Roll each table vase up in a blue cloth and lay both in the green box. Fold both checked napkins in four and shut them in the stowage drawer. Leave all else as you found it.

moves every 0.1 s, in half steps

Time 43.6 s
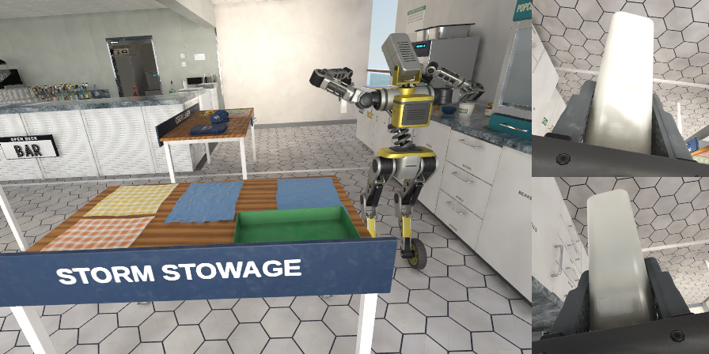C522 R760569756494584554401500489046e820559701 L635569761509584553401500517046e577525683

B508500500
B503500501
B503500504
B508500511
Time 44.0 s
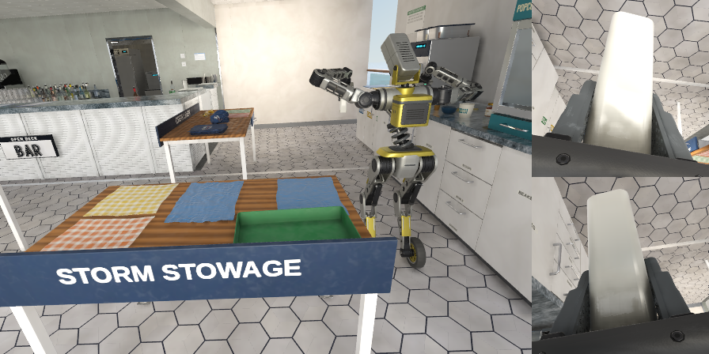C522 R759568759493584554401500488046e820559704 L635569763509584554401500516046e576525685

B513500518
B517500525
B521501531
R498498499 L498498499 B526501537
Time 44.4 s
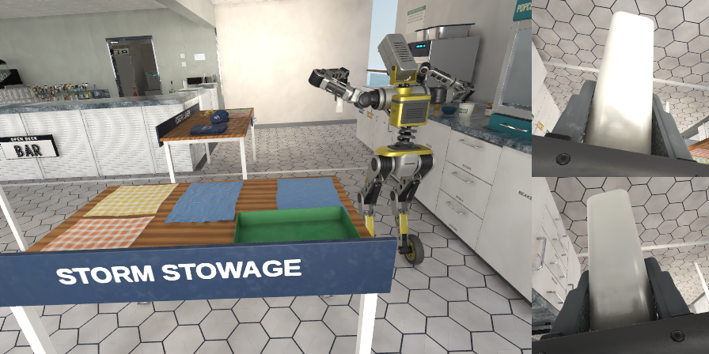C522 R752568770489584553402500481046e816559720 L628569765505584554400500509046e575525683

B530501542
R499500502 B533501548
B537502553
L499500497 B540502558
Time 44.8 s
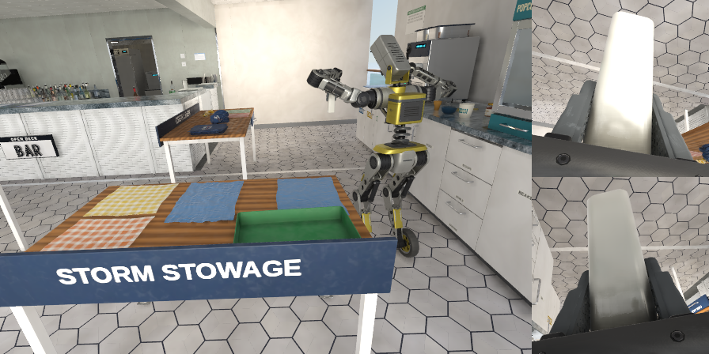C522 R734568792482584551406500467046e805559751 L612568768497584554400500494046e572525680

B543502563
B546503567
R498498499 B548503570
B550504574
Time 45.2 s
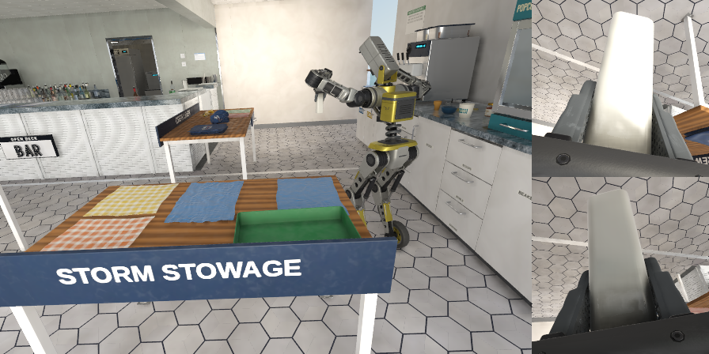C522 R705569817472584546414500448046e782559791 L590569769486584552403500474046e569525674

L498498499 B553504577
B554504579
B555504580
B556504582
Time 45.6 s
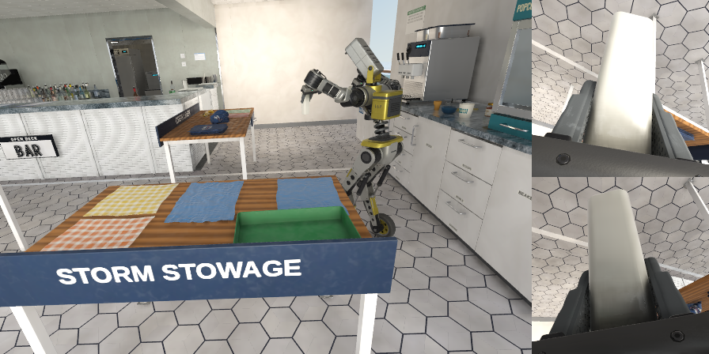C522 R664569838461584538429500429046e746559832 L564569764474584547413500451046e567526666

R498498499 B557504583
B557504583
B556505582
B556505581
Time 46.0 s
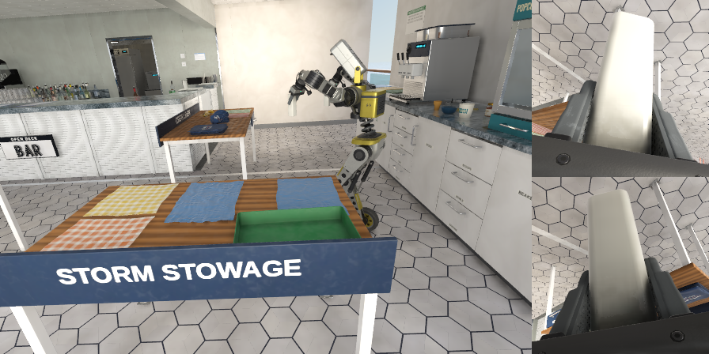C522 R617569849453584527450500413046e697559864 L540569752462584539428500431046e567526658

B555504580
B553503578
B552504576
B550504573
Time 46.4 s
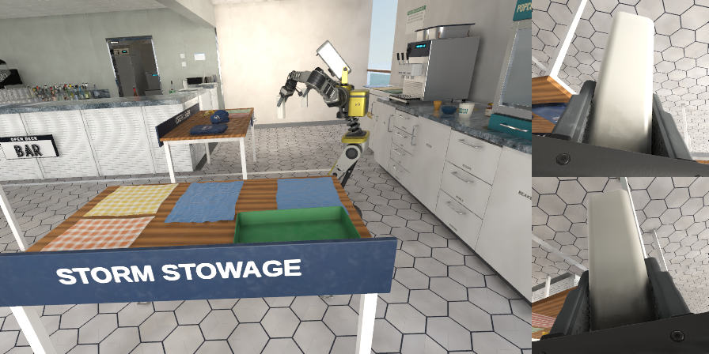C522 R571569848448584515472500404046e645559882 L520569735454584529447500415046e568526650

R501498498 B548503570
B545502566
B542502561
B539502557
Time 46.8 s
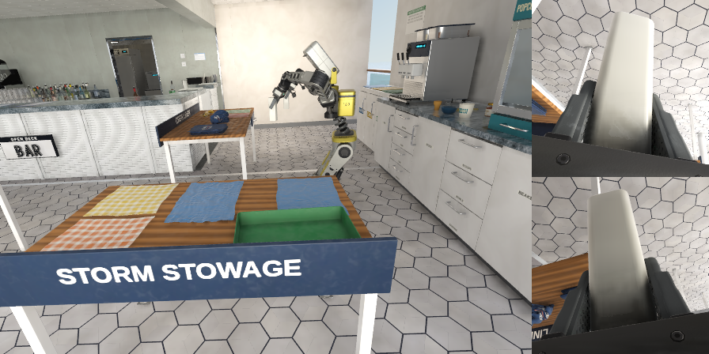C522 R534569838446584504493500400046e599559887 L506569717449584519465500406046e572525645

B536502552
B532502547
R502498501 L502498501 B528501541
L502498501 B524501535
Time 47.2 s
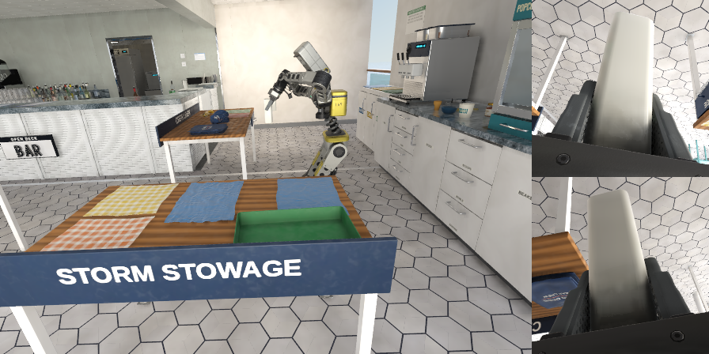C522 R508569827446584496507500400046e566559884 L499569702447584511480500402046e574525641

B520500529
R502498501 B515500523
R503498502 L502498501 B511500516
L501498503 B507500509
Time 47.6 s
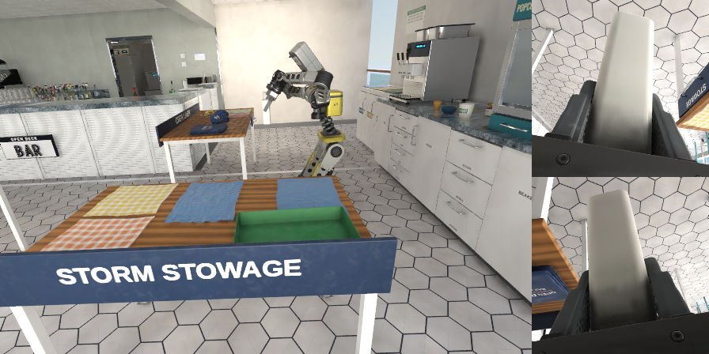C522 R496569820447584492515500401046e550559882 L496569695446584507487500401046e576525639

B504500504
B508500501
B521500500
B535500500
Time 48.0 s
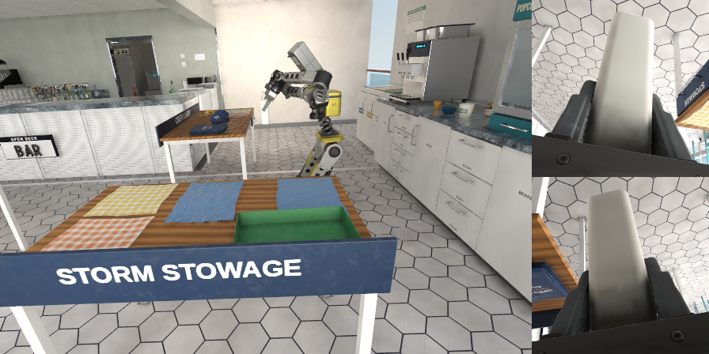C522 R492568819446584492515500401046e545559881 L493568695446584507487500401046e572525639

B547500500
B555500500
B559500500
B559500500
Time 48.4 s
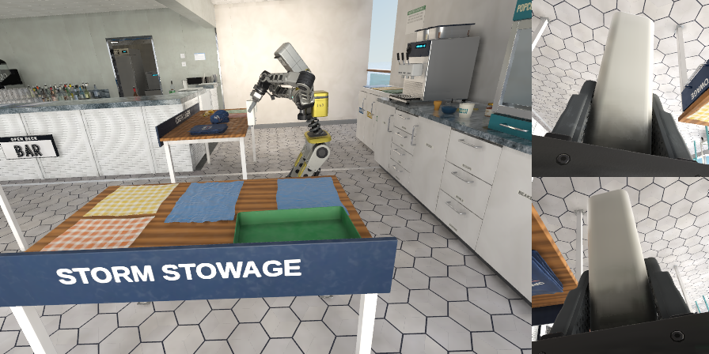C522 R468568819446584492515500401046e521559881 L469569695446584507487500401046e549525639

B556500500
B549500500
L503498499 B539500501
B526500501
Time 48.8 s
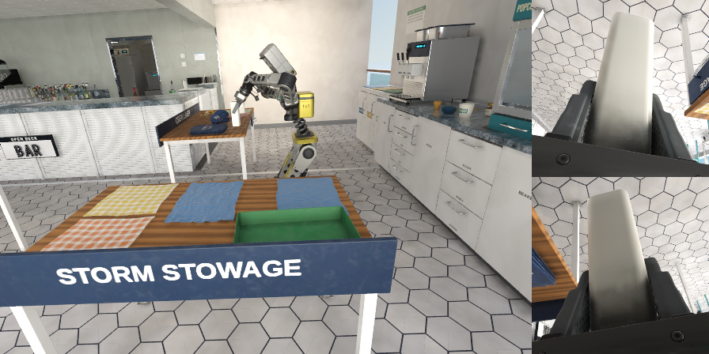C522 R448569819447584491515500401046e499559881 L448569694446584507488500401046e527525639

B512500500
B502500502
B500500507
B502500514
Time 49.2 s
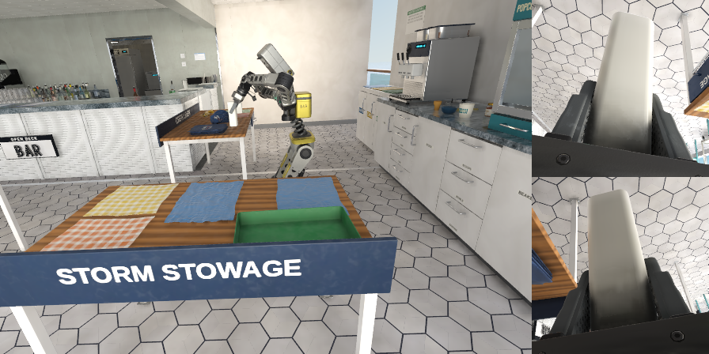C522 R443568818446584491517500401046e495559880 L445569693446584506489500401046e525525638

B505500521
B507500528
B508500534
L501498498 B509500539
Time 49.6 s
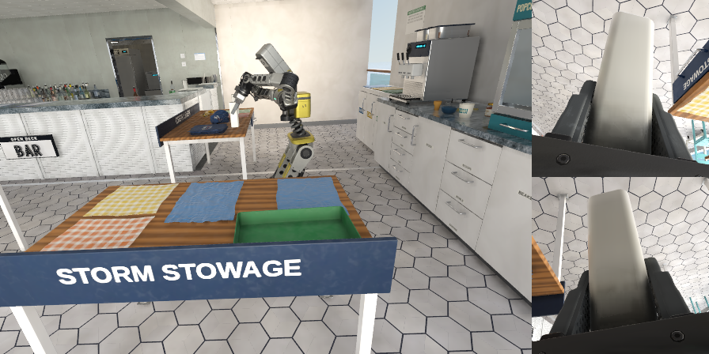C522 R435569809447584487525500403046e482559876 L448569685446584502497500400046e532525637

B510501545
R501498498 B511501551
L501500498 B512501557
B512501561
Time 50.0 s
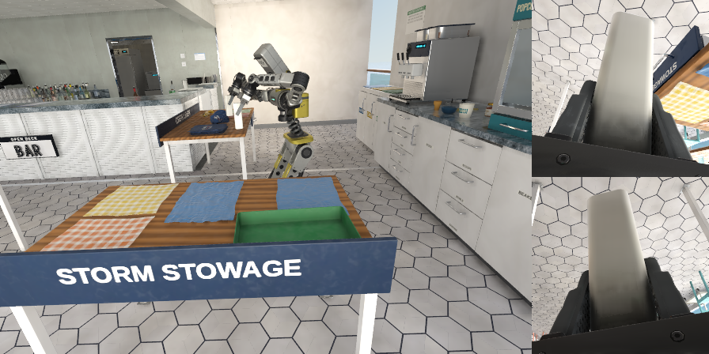C522 R424568790450584479539500408046e460559864 L456569670446584493512500401046e547525636

B513501565
R500498500 B515500569
B516501573
R498500499 B516501576
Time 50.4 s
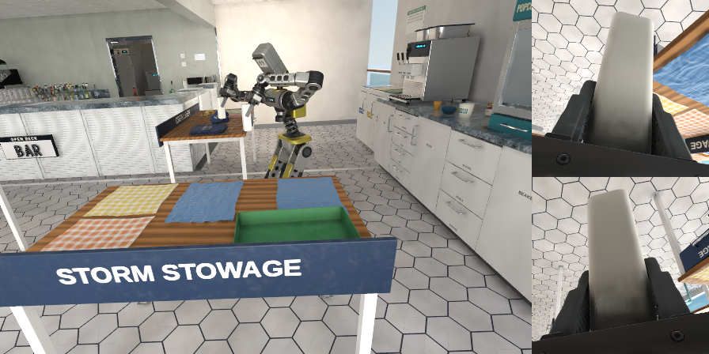C522 R415568767455584470555500417046e434559843 L468569655448584484530500405046e567525638

B516501578
R503498499 B516501580
L502498501 B517502581
B517502582
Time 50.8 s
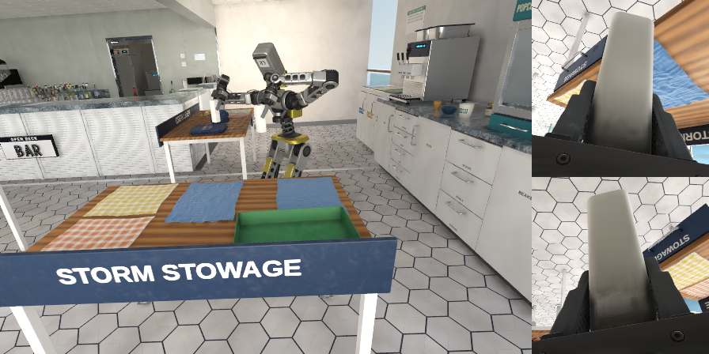C522 R410569730465584459576500435046e410559812 L492569637455584470555500417046e589525646

B517501583
B517501582
B517501581
B517501580
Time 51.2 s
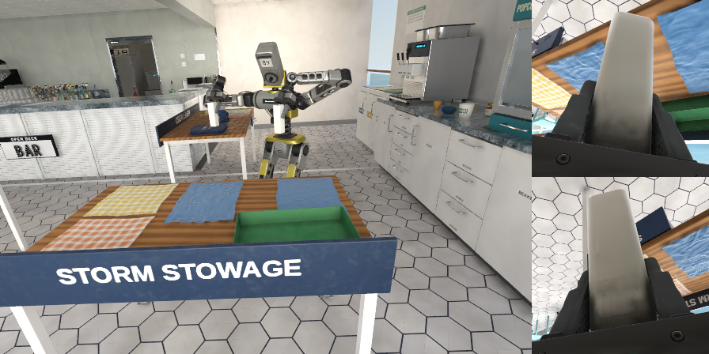C522 R413569700475584452589500454046e393559775 L514569627462584461572500431046e609526660

B517501579
B516501576
B515501573
B515501570
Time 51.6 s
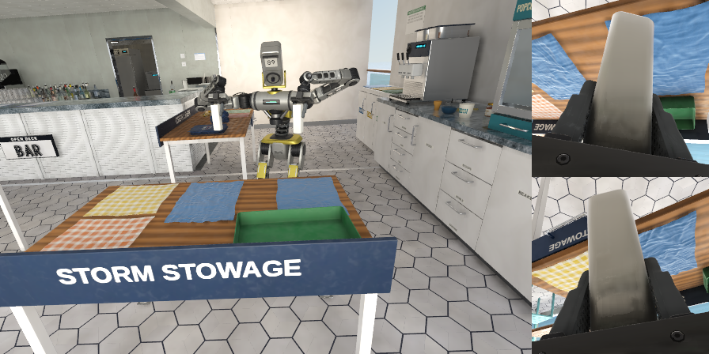C522 R426569666489584447598500479046e387559737 L543569622474584452588500453046e623526677

B514501566
B513501561
B512501557
R499498502 B511500552
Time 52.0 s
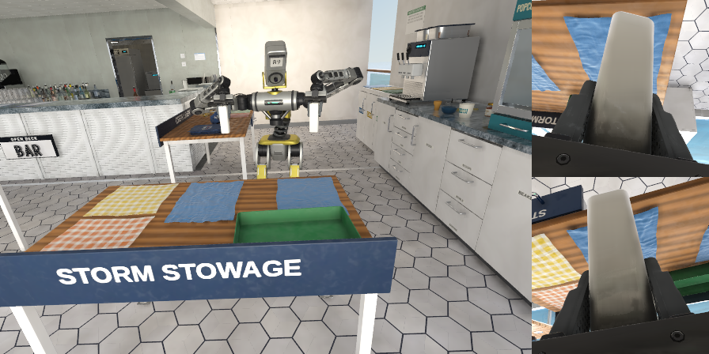C522 R441569644499584446600500498046e388559707 L563569624484584448596500471046e632526693

B509500546
L497498501 B508500540
B507501534
R499498502 B506500528
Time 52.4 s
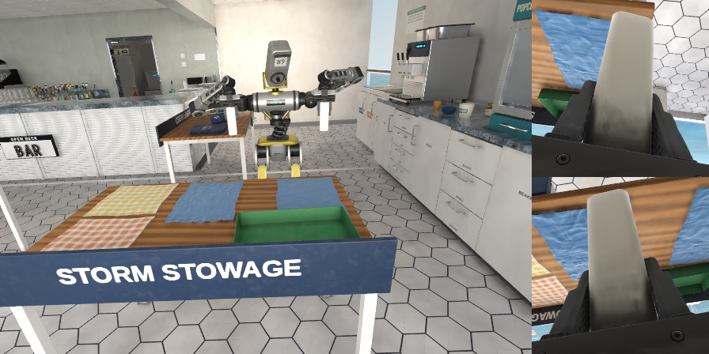C522 R452569631506584446599500511046e393559687 L577569627491584446599500483046e636525704

L500500500 B505500522
B504500516
R499500502 L498498499 B502500509
hold
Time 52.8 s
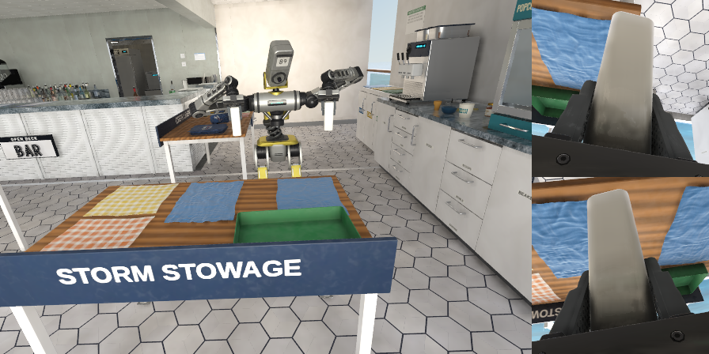C522 R458569627509584447599500516046e395559679 L582569628493584446599500488046e637525709

hold
R499498502
hold
hold
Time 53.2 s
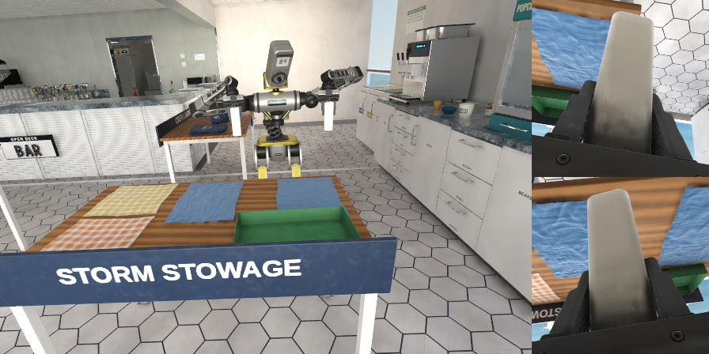C522 R457569627509584447599500516046e395559680 L582569628494584446599500488046e637525708

R496504507509508493500 L499506509508492507500
R491508511516518484500 L497512517517484515500
R488510512520522482500 L498514520520480517500
R490510513519520484500 L498514520520480517500
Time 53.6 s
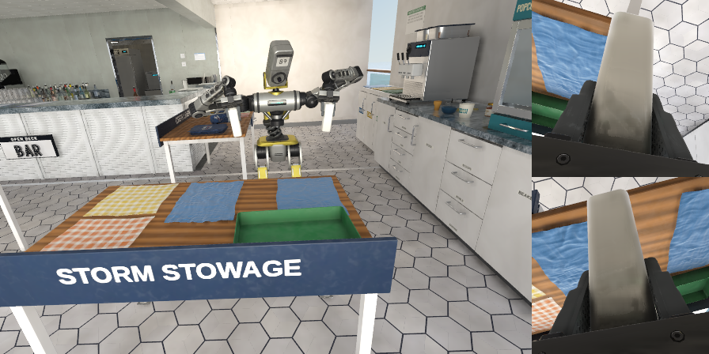C522 R455571629512589456599488503046e394559681 L581571632491589456599511501046e636524708

R490510513519520484500 L498514520519480519500
R490510513520520482500 L499512518519480519500
R491508511522520483500 L497512517520480517500
R491508511521520485500 L496512519520482517500
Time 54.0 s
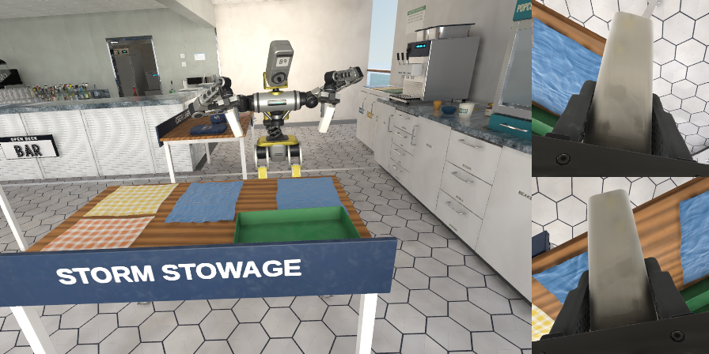C522 R454573632518593468596476485046e393560683 L580575636484593468596523518046e637525707

R491508511519522484500 L498512520518482517500
R491508511519522484500 L498512520519480519500
R492508514519520484500 L496512519520480517500
R491508511520520482500 L496514519520482517500
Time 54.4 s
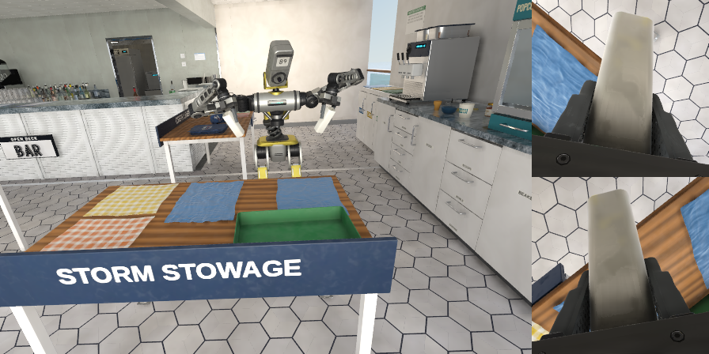C522 R452575634526594479588467465046e391561687 L580578640475595479588531536046e638528708

R491508511520520482500 L496512519520482517500
R493506512519520484500 L496512519520480517500
R493508512519520484500 L494510517518480517500
R491508511520520482500 L494510517518480517500
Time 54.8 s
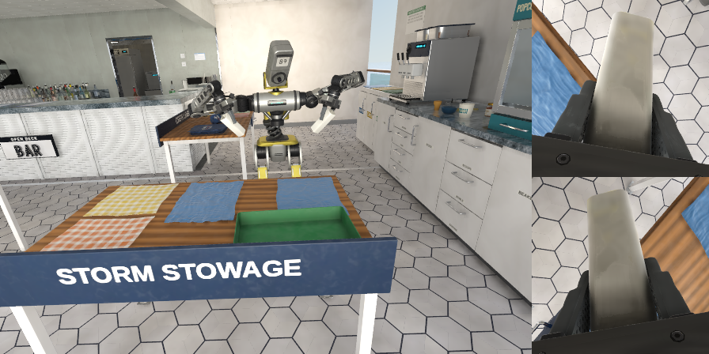C522 R450577637537592488576463447046e390561691 L579580644465593489577535554046e640532708

R491506511520520482500 L496510519520480517500
R492506509519520484500 L497510517520482517500
R492506509521520485500 L497512517519482519500
R494506510520520482500 L495510516519480519500
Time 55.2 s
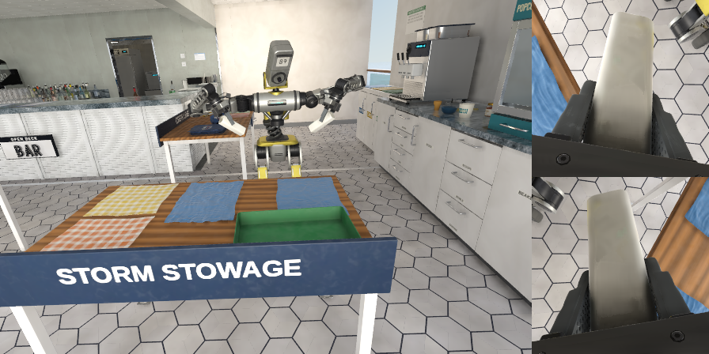C522 R448579639547588495562463430046e388561696 L578583648454589497563535570046e642537710

R493506512520520482500 L495510516520480517500
R491506511519520484500 L494508517520482517500
R492506509519520484500 L497510517520482517500
R492506509520520482500 L497510517519480519500
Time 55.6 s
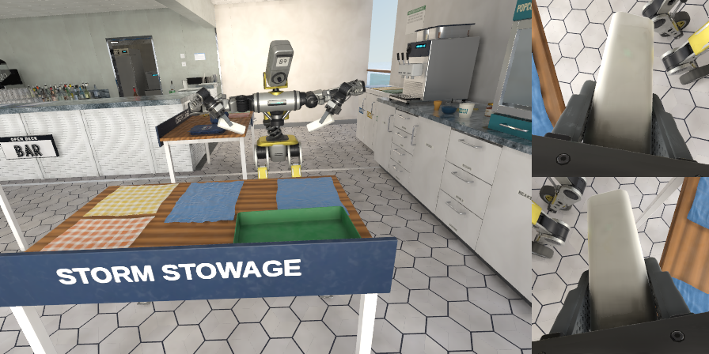C522 R447580641559581500545468417046e387560702 L577586651443582503547530583046e644545712

R492506509522520483500 L495510516519480519500
R493504508519520484500 L495508516520482517500
R491504507519522484500 L496508514520482517500
R492506509520520482500 L496508514520480517500
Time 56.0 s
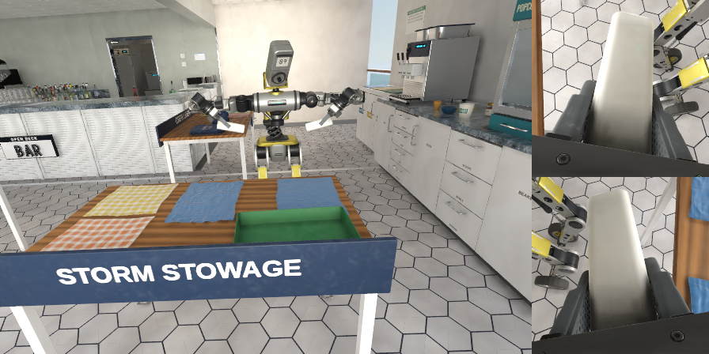C522 R445582643569572502526477406046e386558708 L576588654432573505530522593046e645559714

R492504509520520482500 L495510516519480519500e492588514
R490504508520520482500 L495510516519480519500
R490504508519520484500 L498508515520482517500
R491506507519520484500 L496508514520482517500
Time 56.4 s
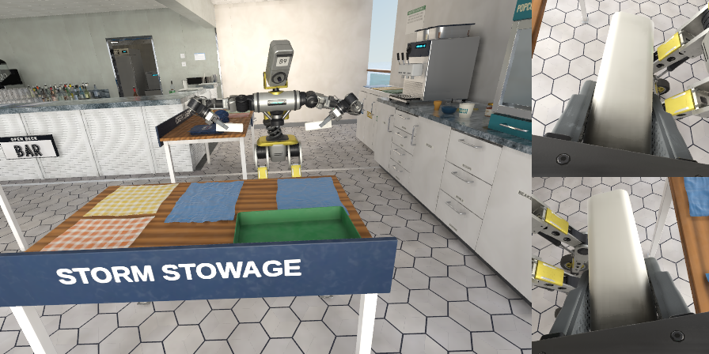C522 R443583645578562500509489401046e385555714 L575590658422563505514510599046e643577718

R491504507520520482500 L496508514519480519500
R491504507519518484500 L497508512518482517500
R495502504512512491500 L498504508511490509500
hold
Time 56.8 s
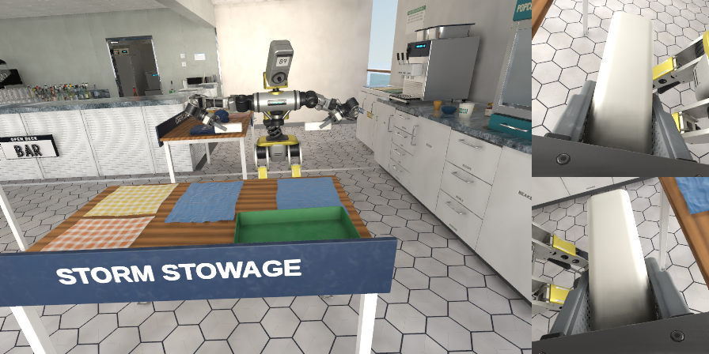C522 R442584646584555498497500400046e386553718 L575591660416555502503500600046e640586723

hold
L500500500499500502500
hold
hold
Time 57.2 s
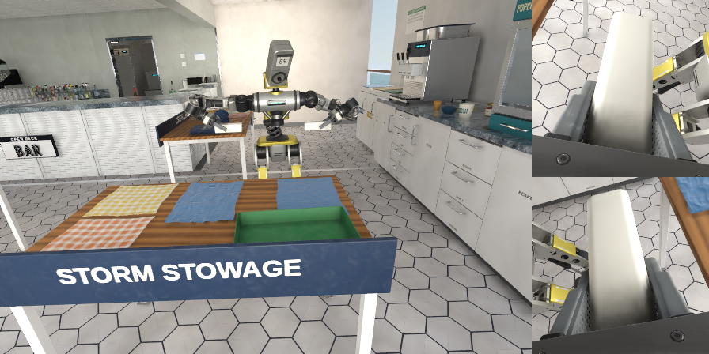C522 R442584646584555498497500400046e386553718 L574591660416554502503500600046e640586724

hold
B506500499
L502498501 B516500499
B527500498
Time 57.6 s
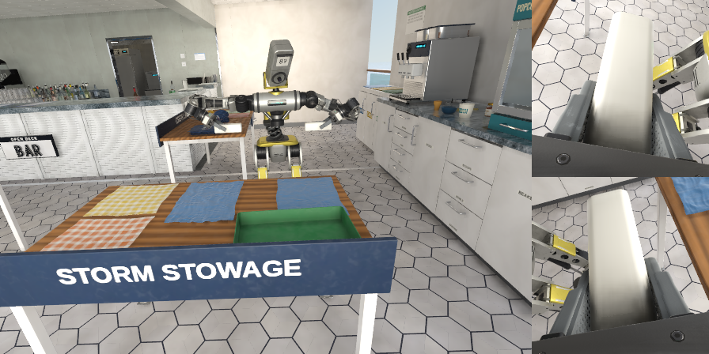C522 R442584642584555497497500400046e386553716 L575591656416554502503500600046e640587720

L500500496 B537500497
B547500497
B554500496
B559500496
